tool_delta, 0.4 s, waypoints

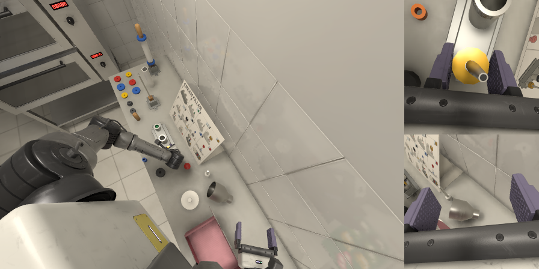R 174 616 -102, 16 35 92, 98 0 -18, 94. L -199 907 259, -39 76 52, 80 0 60, 45. Base. Head 45 69. Camera 1010, 0 93 36, 100 0 0

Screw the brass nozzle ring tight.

R500500500 L500502500441500569496 B500500500 E499500
